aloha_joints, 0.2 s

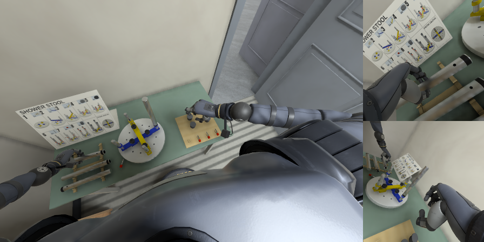R joints -11 73 -27 135 34 -17 17, 371 -174 302, 28 30 -91, 62 67 41, 14, tips 17 26 106, 17 67 107, 6 44 74, -10 40 66, -22 39 59. L joints 47 69 -103 76 136 4 -43, 447 492 84, 1 -2 -100, -100 5 -1, 22, tips 15 -28 124, 24 -65 125, 6 -65 125, -10 -42 57, -22 -42 51. Torso joints 846. Base. Head -20 62. Camera 111 -22 820, 44 -16 -88, -34 -94 0
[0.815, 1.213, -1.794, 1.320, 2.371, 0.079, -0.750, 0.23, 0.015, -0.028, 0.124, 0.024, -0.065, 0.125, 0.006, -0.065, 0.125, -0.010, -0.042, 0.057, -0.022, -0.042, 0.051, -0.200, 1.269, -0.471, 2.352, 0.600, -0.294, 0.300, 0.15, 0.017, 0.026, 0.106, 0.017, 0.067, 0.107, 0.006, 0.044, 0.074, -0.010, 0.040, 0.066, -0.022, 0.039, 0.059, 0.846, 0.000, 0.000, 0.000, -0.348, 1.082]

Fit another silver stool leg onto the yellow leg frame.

[0.575, 1.230, -1.419, 1.300, 2.253, -0.099, -0.805, 0.08, 0.018, -0.054, 0.114, 0.022, -0.050, 0.120, 0.005, -0.052, 0.120, -0.011, -0.043, 0.056, -0.021, -0.042, 0.051, -0.195, 1.269, -0.475, 2.351, 0.603, -0.295, 0.298, 0.15, 0.017, 0.026, 0.106, 0.016, 0.067, 0.108, 0.006, 0.044, 0.074, -0.010, 0.040, 0.066, -0.021, 0.039, 0.058, 0.846, 0.000, 0.000, 0.000, -0.345, 1.081]
